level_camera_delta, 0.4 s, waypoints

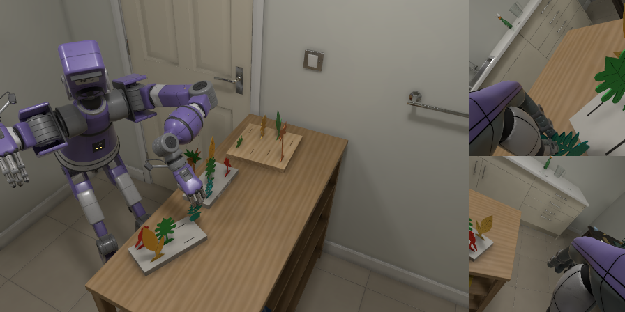R -613 686 832, 0 100 0, 63 0 -78, 96, tips 15 -12 123, 21 106 124, 4 106 125, -13 107 122. L -141 922 936, 17 98 11, -62 2 79, 0, tips 15 -38 125, 21 -53 125, 4 -52 126, -13 -47 122. Base. Camera 1042, 0 61 79, 100 0 0

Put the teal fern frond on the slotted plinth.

R500500500500500500500 L450506481500505500500t500497499i500501499m500502499r500500500 B500500500
